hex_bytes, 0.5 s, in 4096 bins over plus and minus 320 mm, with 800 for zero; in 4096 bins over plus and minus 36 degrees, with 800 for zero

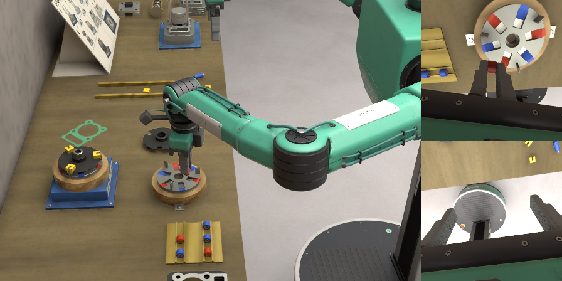R 0 784 1571, 0 100 0, -8 0 100, 110. L -71 980 1202, 0 100 0, 24 0 97, 13. Camera 1082, -1 60 80, 100 1 0

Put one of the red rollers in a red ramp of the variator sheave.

8007FD7FF80080080000080F89E8917F87FC8C9EAD
